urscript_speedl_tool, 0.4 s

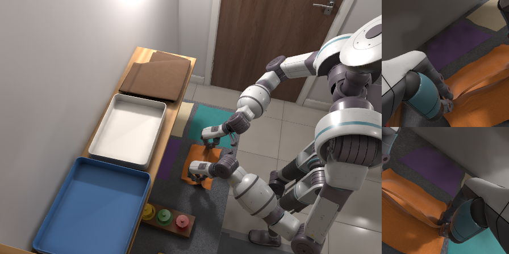R 148 1469 921, -3 100 0, -97 -3 24, 0, tips 20 44 154, 31 58 153, 5 57 153. L 89 1467 737, -3 100 2, 96 3 -29, 0, tips 22 -39 152, 30 -56 153, 6 -56 151. Base. Camera 1522, 3 82 58, 100 -4 0

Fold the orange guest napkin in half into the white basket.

speedl(in_tool([0.001, 0.003, -0.013, -0.01, 0.02, 0.00]), a=5) # right
rq_move(255) # right
set_thumb([0.000, 0.000, 0.000]) # right
set_index([0.000, 0.000, 0.000]) # right
set_middle([0.000, 0.000, 0.000]) # right
speedl(in_tool([0.001, 0.002, -0.010, 0.00, 0.01, -0.01]), a=5) # left
rq_move(255) # left
set_thumb([0.000, 0.000, 0.000]) # left
set_index([0.000, 0.000, 0.000]) # left
set_middle([0.000, 0.000, 0.000]) # left
set_base([0.000, 0.000, 0.000])
